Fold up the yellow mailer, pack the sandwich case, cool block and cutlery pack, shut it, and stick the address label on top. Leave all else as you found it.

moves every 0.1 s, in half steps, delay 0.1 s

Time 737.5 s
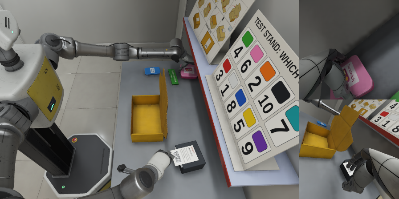C551 R509693319510598514561483578043t514521634i524581635m507581636r489581631e425600259 L568723491502600500400502504104t508514630i525386634m507391635r489390631e454679487

L408462471500524500500t498483503
L393468467498530501500t498484502
L388474463497532503500t498484502
L388476461497532503500t498484502r500507501
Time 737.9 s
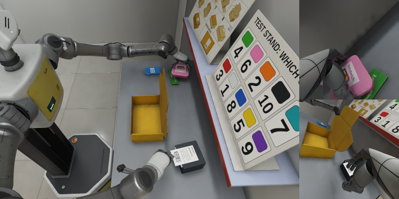C551 R509693319511598514561483578043t514521634i524581635m507581636r489581631e425599259 L549715485503600500402503522104t508513631i525385634m507390635r489389631e441688500

L388476461497534503500t497485501i499517504
L386474463497534503500t497485501r500508502
L386476463499532504500t497486501
L386476461499532504500t497486501
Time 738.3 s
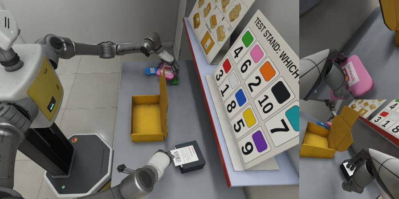C551 R509693319511598514561483578043t514521634i524581635m507581636r489581631e425599259 L525710477503600500410503544104t509512631i525385634m507389635r489389631e426694512

L386476461497534503500t497486501r500507501
L386474461497534503500t497486502m500513501
L388474461499532504500t496486502
L391476458499532504500t496485502
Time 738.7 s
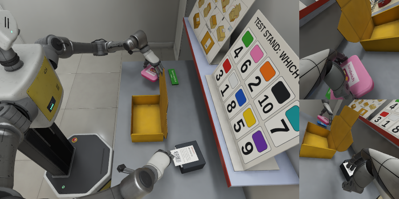C551 R509693319511598514561483578043t514521634i524581635m507581636r489581631e425600259 L501705468503600499423503564104t508513631i525386634m507390635r489389631e413695520

L408480446497532503500t496486501
L442484428499534504500t496486501r500508502
L476490407500534502500t496487501m499514500
L501494391498532501500t496488501
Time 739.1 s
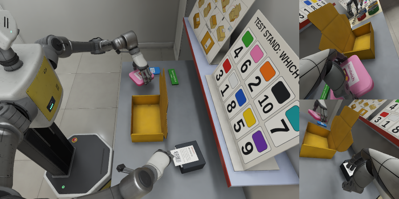C551 R509693319511598514561483578043t514521634i524581635m507581636r489581631e425600259 L485702455502600499441502581104t509512631i525386634m507390635r489389631e409694523

L513496382498532501500t495487501r500507501
L516496380500532502500t495487501m500513501e589506426
L516494380500532500500t495487502e587504417
L516494380498532500500t495486502
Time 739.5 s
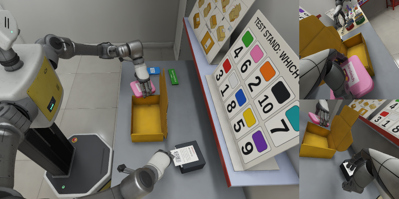C551 R509693319511599514561483578043t514521634i524581635m507581636r489581631e425599259 L489701427501600499464501593104t508514630i525387634m507391635r489390631e430695507

L516496380498532500500t495486502
L517496383498532500500t495485502m500511501
L514506396498528500500t495485501m500511500
L510524420497522497500t495485501
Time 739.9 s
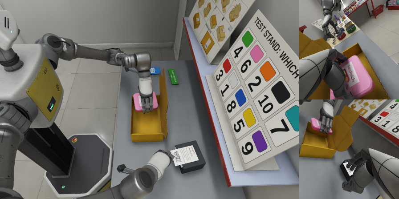C551 R509693318511598514561483578043t514521634i524581635m507581636r489581631e425599259 L492701404500600499485501599104t508514630i525388634m507391636r489391631e443693493

L505546448497514497500t495486501
L502566476t495486501
L499580496t495486502e472544489
L498582501t494486502e469544492
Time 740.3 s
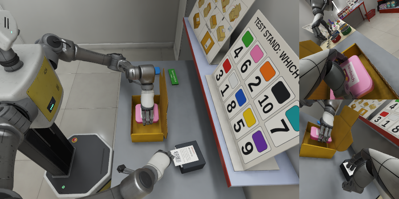C551 R509693318511598514561483578043t514521634i524581635m507581636r489581631e425599259 L494713394500600498493502600104t508514630i525388634m507391635r489390631e446696483

L498570501t494486502e474534496
L498548501t494486502e483522496
L498526501t494485502
L497510503t494485502
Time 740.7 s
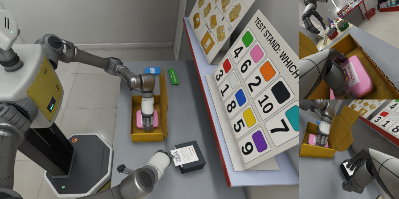C551 R509693318511598514561483578043t514521634i524581635m507581636r489581631e425599259 L494727394500600498493502600104t508515630i525388634m507392635r489391631e439704483

Lt494485502
Lt494486502
L500500502t494486502
Lt497492501i500507502m500506500r500503501
Lt500499500i500501500m500501500r500501500
Lt500501500i500499500m500499500r500499500
Lt500501499
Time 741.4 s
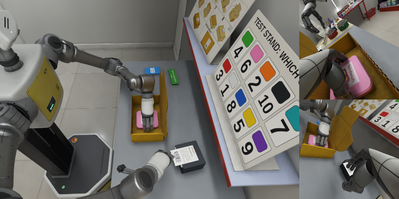C551 R509693318511598514561483578043t514521634i524581635m507581636r489581631e425600259 L494727394500600497493503600104t508517629i525385633m507390635r489389631e439704483

Li500500499m500499500r500499500
Lt500500499i500501499m500499500r500499500
Lt500504498i500496497m500495499r500496499
Lt499510497i500491495m500487495r500489495
Lt499510497i499490495m500484491r500488493
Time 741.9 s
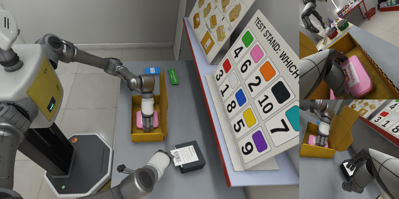C551 R509693318511598514561483578043t514521634i524581635m507581636r489581631e425600259 L494727394500600498493502600104t508519627i525383631m507387634r489386631e439704483

Lt499505498m500489493r500489493
Lt500499500i500497498m500496497
Lt500497501
L498482501t500498500
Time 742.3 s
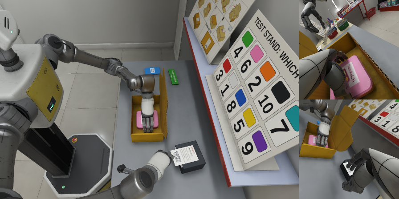C551 R509693318511598514561483578043t514521634i524581635m507581636r489581631e425599259 L494727394500600498493502600104t507525626i525375627m507374627r489374623e439704483

L498450501t500499500
L498426501
L498418501
L498418501
